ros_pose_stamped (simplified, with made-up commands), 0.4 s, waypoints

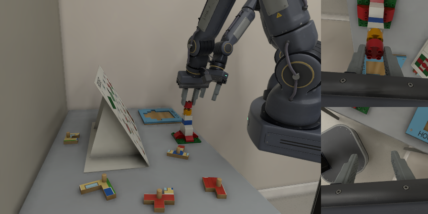R 365 -94 144, 13 32 -94, 93 -37 0, 56. L 397 88 155, 21 -25 -95, 78 63 0, 30. Base. Camera 145 879 367, 41 -87 -28, -90 -43 4
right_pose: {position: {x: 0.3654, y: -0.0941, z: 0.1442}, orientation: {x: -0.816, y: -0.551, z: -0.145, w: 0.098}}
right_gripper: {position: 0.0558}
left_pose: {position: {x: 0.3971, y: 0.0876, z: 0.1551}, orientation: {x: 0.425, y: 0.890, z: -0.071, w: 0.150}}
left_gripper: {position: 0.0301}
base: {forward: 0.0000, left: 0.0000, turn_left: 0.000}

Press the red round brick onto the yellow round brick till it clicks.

left_pose: {position: {x: 0.3973, y: 0.0883, z: 0.1483}, orientation: {x: 0.424, y: 0.890, z: -0.072, w: 0.150}}
left_gripper: {position: 0.0000}
